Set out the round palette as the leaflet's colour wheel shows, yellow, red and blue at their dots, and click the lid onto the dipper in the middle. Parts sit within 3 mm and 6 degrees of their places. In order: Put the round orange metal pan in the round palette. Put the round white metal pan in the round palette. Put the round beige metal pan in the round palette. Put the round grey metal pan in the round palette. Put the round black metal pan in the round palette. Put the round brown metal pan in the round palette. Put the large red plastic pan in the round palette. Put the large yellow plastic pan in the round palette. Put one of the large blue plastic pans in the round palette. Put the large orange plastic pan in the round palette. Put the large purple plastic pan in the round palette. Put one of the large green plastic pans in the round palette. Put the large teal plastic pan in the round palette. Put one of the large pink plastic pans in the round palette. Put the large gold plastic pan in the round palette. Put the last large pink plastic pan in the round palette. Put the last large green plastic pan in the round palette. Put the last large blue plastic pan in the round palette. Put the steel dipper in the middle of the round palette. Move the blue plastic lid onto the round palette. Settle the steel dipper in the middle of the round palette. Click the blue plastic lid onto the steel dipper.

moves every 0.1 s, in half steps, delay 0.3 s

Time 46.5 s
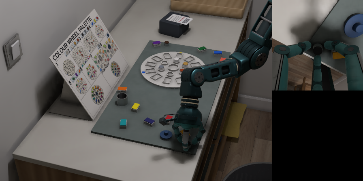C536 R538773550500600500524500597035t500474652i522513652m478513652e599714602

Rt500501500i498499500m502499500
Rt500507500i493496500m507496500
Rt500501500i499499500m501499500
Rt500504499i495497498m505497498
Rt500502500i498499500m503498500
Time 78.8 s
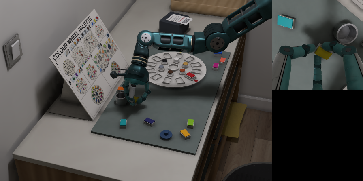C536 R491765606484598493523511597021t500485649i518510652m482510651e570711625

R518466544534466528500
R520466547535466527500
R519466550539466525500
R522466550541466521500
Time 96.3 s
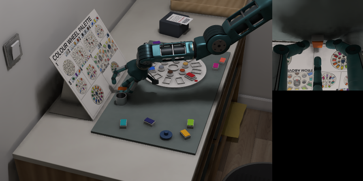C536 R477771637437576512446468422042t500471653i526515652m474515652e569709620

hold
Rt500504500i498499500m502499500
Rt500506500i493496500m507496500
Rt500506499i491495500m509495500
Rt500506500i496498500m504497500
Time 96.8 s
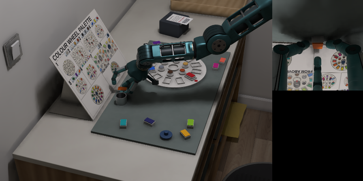C536 R477771637437576512446468422042t500471653i526515652m474515652e569709620

Rt500505500i496498500m504498500
Rt500503499i497498498m503498498
Rt500505497i492495496m507496496
Rt500507496i488493494m510494495
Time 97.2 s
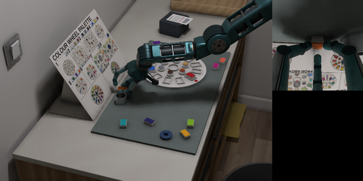C536 R477771637437576512446468422028t500477653i519511653m481511653e569709620

Rt500508496m508496496
R501496502t500508497
R502480503
R509466506498500501500m501500500
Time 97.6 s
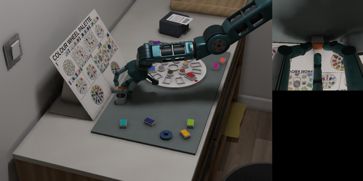C536 R477771637437576512446468422021t500479652i518510652m487507649e569709620

R527468515497500502500i490495496
R548474528495500503500
R566478537493496505500
R581480544493494505500
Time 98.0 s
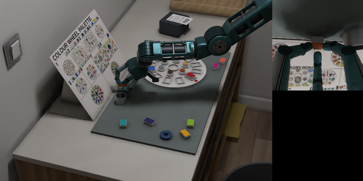C536 R478767638436576512446467422017t500479652i517510652m492505647e571711620

R589482548494490502500
R590484550496488501500
R590488550498486501500
R592490549500484500500
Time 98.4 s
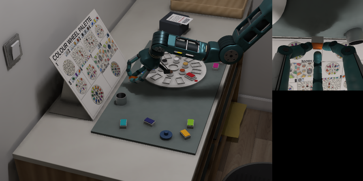C536 R489763644434575508449463423017t500479652i517510652m492505647e585725625

R593492551503484498500
R591496552505484497500
R590500550508484497500
R590504547509484499500
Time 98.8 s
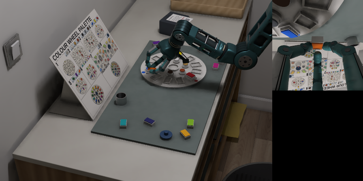C536 R511759656434575498458461418017t500479652i517510652m492505647e602734630

R590508547511486498500
R592510549514486495500
R589512548515488494500
R586514545515490494500
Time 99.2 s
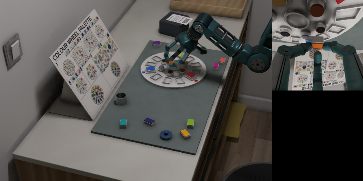C536 R529759665435576494466465413017t500479652i517510652m492505647e617739632

R572514538513492494500
R555514528511494495500
R530508516508496497500
hold
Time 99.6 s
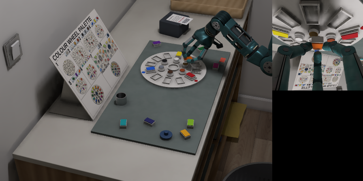C536 R551761677439579496475476406017t500479652i517510652m492505647e630741628

hold
hold
hold
R501506497502500499500
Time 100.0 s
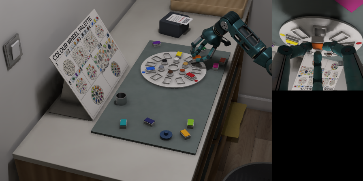C536 R559763681441580498478482404017t500479652i517510652m492505647e634741625

R501514497
R499516498502500499500
R500516500
R500514500
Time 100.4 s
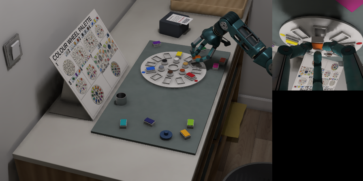C536 R559764681441581499478483404017t500479652i517510652m492505647e634741625

R500512500
R498508497
R497504495498500501500
R499502498492500503500
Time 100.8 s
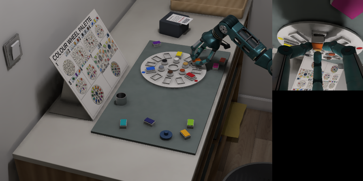C536 R559767681441581499478483404017t500479652i517510652m492505647e635741624

R501504502486500505500
R503506505483500507500
R503506505483500507500
R502504503489500505500
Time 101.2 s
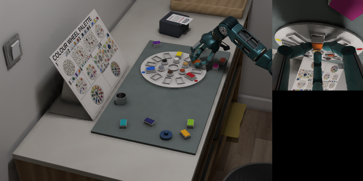C536 R558768680441580497478481404017t500479652i517510652m492505647e636741624

hold
hold
Rt500507497i493497497
R500502500t500502499i498499499
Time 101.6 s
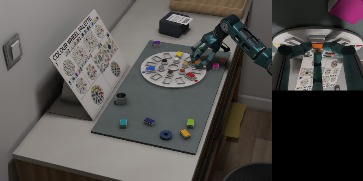C536 R559769681437577488479469407017t500479652i517510652m492505647e634741626

Rt500499500i501500500
R500500500t500499500i501501500m499501500
Rt500499500i502501500m498501500
R498494501t500498499i503502500m497502500
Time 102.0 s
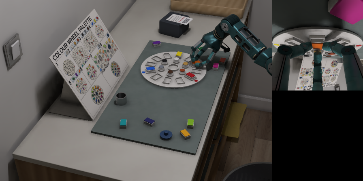C536 R559769681437577488480469407018t500478652i517510652m492505647e634741626

R496478505t500495500i506504501m492505502
R491464511499498498500t500493500i507504501m488507504
R472468534499498496500t500496500m488507504
R450478558502498496500m491505503
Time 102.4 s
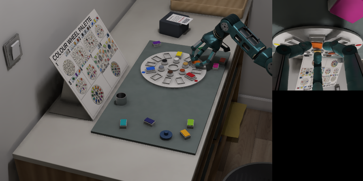C536 R559768681437577488479469407022t500476652i519511652m490506647e634741626

R438486572501496494500m494503502
R434488574501496494500
R435490576501496494500
R437494574501496494500m499501500
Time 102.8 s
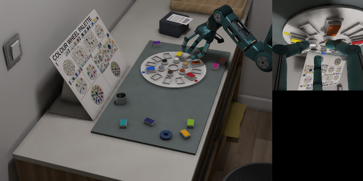C536 R551762690439578488480470407040t500471652i525515653m478513652e626740635

R437496574501494494500
R435498576504494495500
R435502576504494495500
R439506573503494493500
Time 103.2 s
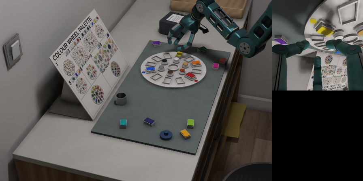C536 R538761704443581485482470406042t500471652i526515653m475514652e610733651

R447508565502496496500
R455508555502496496500
R467506540502496496500
R478504527
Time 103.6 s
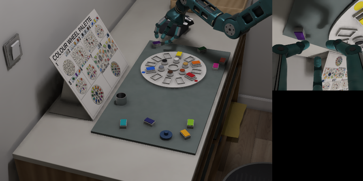C536 R523762722448584483487472405042t500471652i526515653m475514652e597719666

R489504512503498501500
R496500505
hold
hold
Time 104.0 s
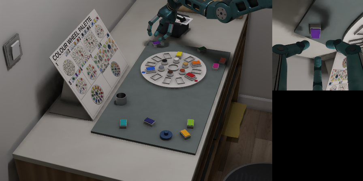C536 R516763730450585482489473404042t500471652i526515653m475514652e589706675

R500512500500504500500
R498522501501506497500
R498526501501506497500
R497524502500506500500
R498522501
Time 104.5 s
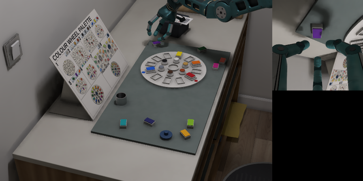C536 R516764730450585483488473404042t500471652i526515653m475514652e588705675

R500518500
R502516499
R500510500
R500504500
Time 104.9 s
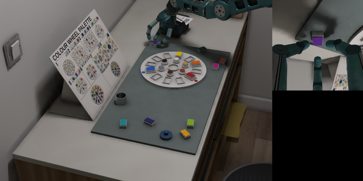C536 R516769731450585484484473405042t500471652i526515653m475514652e587703676

hold
hold
R499500498t500505500i495497500m505497500
Rt500510500i491495500m509495500
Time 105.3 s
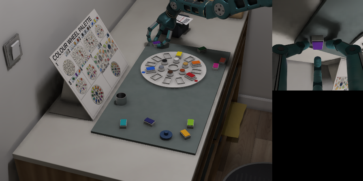C536 R516771731450585484484473405042t500471652i526515653m475514652e586702676

Rt500502500i496498499m504498499
Rt500501500i499499500m501499500
R501500502t500504500i496498500m503498500
Rt500503499i496498499m503498499
Rt500506498i492495497m507496497
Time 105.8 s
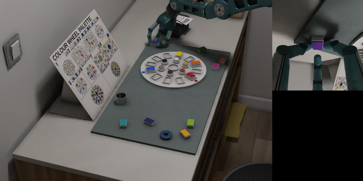C536 R516772730450585484484473405029t500477652i520512653m481511652e586702676

Rt500508496i489494494m510494495
hold
R499496498t500508497
R499480496i491495496
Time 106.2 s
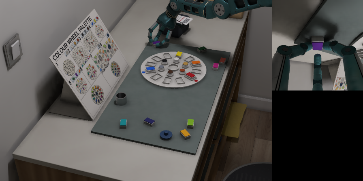C536 R516772731450585484484473405025t500478652i518511652m484509651e586702676

R500466490
R503464462499492498500t500508497
R506466431498484497500
R508472409497478495500
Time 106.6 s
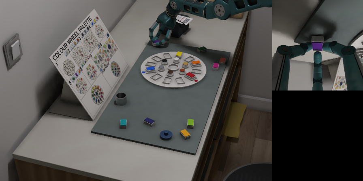C536 R516770730450585485484474405017t500479652i517510651m492505647e587703675

R509476399495474493500
R510482394494470492500
R510486394495466493500
R508490395495464493500
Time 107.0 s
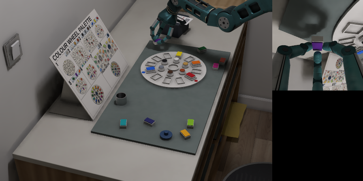C536 R517762717453586479493473404017t500479652i517510652m492505647e590714667

R508494395495462493500
R509500397495462493500
R509504399497462495500
R508506405497462495500
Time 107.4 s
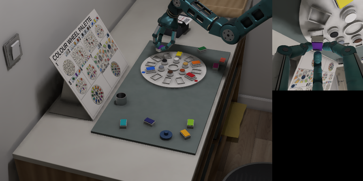C536 R520759694464588468514471405017t500479652i517510652m492505647e593722657

R507508408497462495500
R508512412498462497500
R507514415499464496500
R506516428499470496500i492494496
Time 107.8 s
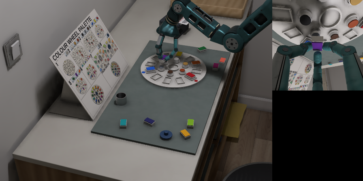C536 R522759672479588458539468413017t500479652i517510652m492505647e594726649

R504514446499476498500i492494496
R502508472i492494496
R502502492498496501500i492494496
Ri492494496
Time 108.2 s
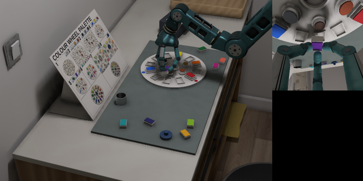C536 R524762654493589454559466426017t500479652i517510652m492505647e595729642

Ri492494496
Ri492494496
R503506501498496501500i492494496
R504512502497492502500i492493496
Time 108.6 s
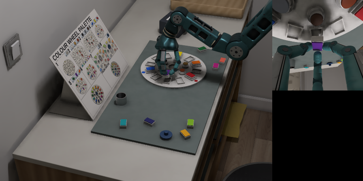C536 R525763650496588453563466430017t500479652i517510652m492505647e596729641

R504516502497492502500i492493496
R501516502i492493496
R500516500500500500500i493493496
R499512498i493493496
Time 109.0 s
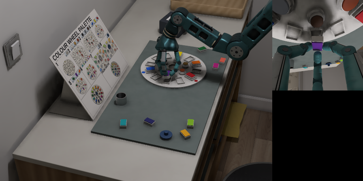C536 R525765650496588452566466433017t500479652i517510652m492505647e596729641

R496506498i493493496
R496504498i493493496
R499502498498500508500i493493496
R503504501496500515500i493493496
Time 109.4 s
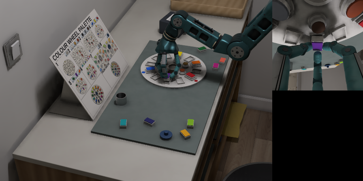C536 R525768650497587451567466434017t500479652i517510652m492505647e597730641

R506506501496500519500i492493496
R506508501495500518500i492493496
R504506502496500512500i492493496
Ri492492496
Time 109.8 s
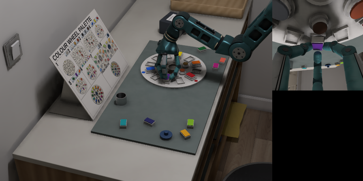C536 R525768650493587451568468434017t500479652i518510652m492505647e599731641

Ri492493496
Ri492493496
Ri492493496
R498500501500504500500i492493496
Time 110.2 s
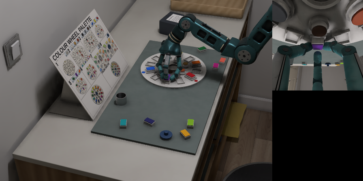C536 R526769650484584448571474435017t500480652i518510652m492505647e604733640

R498498501500506500500i492493496
R498500501500506500500i492492496
R499500498497504499500i492492496
R500502500494502502500i492492496
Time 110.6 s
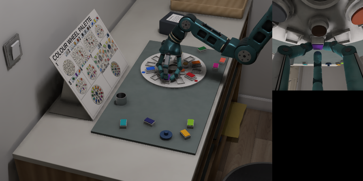C536 R526769650483584449570474434017t500480652i518510652m492505647e604734640

R499504503492502503500i492492496
R501506504491502504500i492492496
R501504504491500504500i492492496
R499504503494500502500i492493496
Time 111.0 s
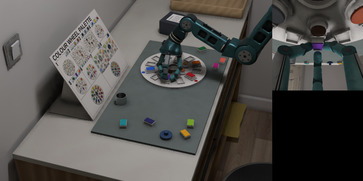C536 R525769650481583447568473432017t500480652i518510652m492505647e605734640

Ri492493496
Ri492493496
Ri492493496
Rt500506497i494494497
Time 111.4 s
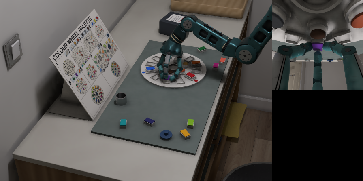C536 R526769650479579442569470434017t500479652i518510652m492505647e606734641

R500504500t500502499i498498499
R500506500t500499500i501500500
Rt500499500i501501500m499501500
R500504500t500498500i502501500m498501500
R500502500t500498500i503502501m497502501
R499496503t500494500i507504501m492505502
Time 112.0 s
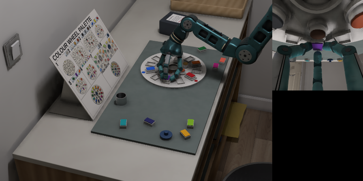C536 R526769650479579442569470434018t500478652i518510651m492505647e606734641

R503480508t500493500i509505501m488507503
R510462515502502499500t500495500i509505501m488507503
R528458537508510497500i503502501m491505503
R546464563513518494500m494503502
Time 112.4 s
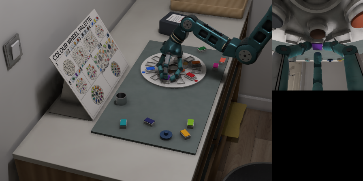C536 R526769651479579442568470434024t500475652i520511651m489506648e606734641

R556474578515522490500i498499500
R559480583515524490500m498501501
R560486585513528491500
R560490585512530489500
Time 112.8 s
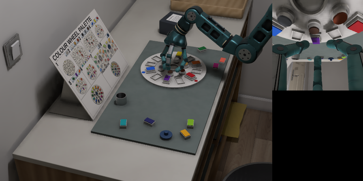C536 R531761659477583448563472427042t500470652i527516653m477513652e607734643

R559494586512530489500
R559498586510530490500
R560504585509530489500
R560510585509530489500
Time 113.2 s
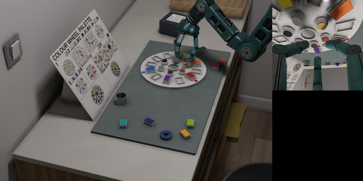C536 R544758678473589462544476413042t500470652i526515652m475514652e611734646

R558514584511528488500
R554518579511526488500
R547518565509522492500
R537516550507516493500
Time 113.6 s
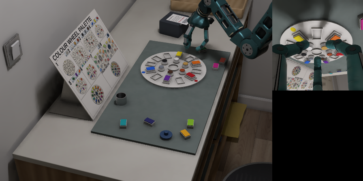C536 R557759697473593475521480404042t500470652i526515652m475515653e614734650

R519510528504508495500
hold
hold
hold
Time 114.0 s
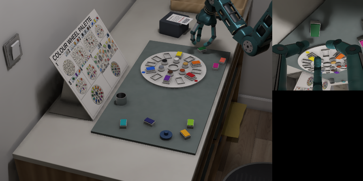C536 R568763712476596485504485401042t500470652i526515652m475515653e615733654

hold
R500512500500504500500
R500524500501508502500
R498528501503508501500
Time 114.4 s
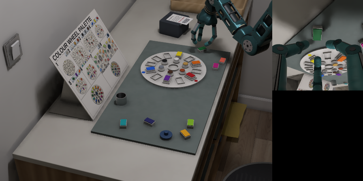C536 R568763713477596486503486401042t500470652i526515652m475515653e615733654

R498526501502506499500
R500522500500504500500
R500520500
R500516500
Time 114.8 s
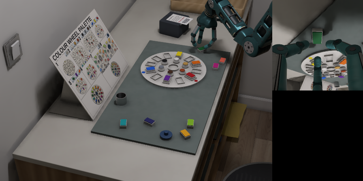C536 R568767713476596487499487401042t500470652i526515652m475515653e616734653

R500510500
R500506500
R500502500
hold
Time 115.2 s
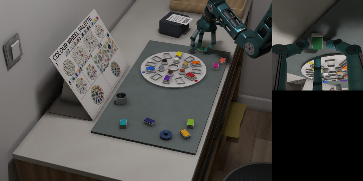C536 R568772713476596488497486401042t500470652i526515652m475515653e617734651

hold
R498500501t500504501i495497500m505497500
Rt500510501i491495500m509495500
Rt500502500i497498499m503498499
Rt500506498i492495497m508495497
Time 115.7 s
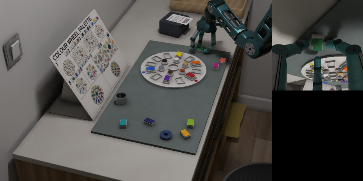C536 R568772714476596488497487401042t500470652i525515652m475514653e617735651

Rt500504500i497498500m503498500
R502500499t500504500i498499500m503498500
Rt500506498i495497498m504497498
Rt500508496i490494495m508495496
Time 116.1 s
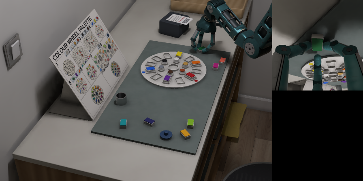C536 R568772714476596488497487401027t500477652i518511651m482510651e617734651

R500500500m507496496
R500496500t500508497i489494495m506497497
R497480499498502501500m503498499
R492464498497506502500
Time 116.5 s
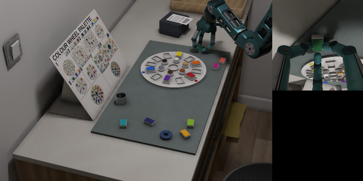C536 R568772714476596488497487401020t500479652i518510652m489507649e617735651

R479464495492518503500
R469474490485530503500
R460480488483536504500
R456482489483538504500
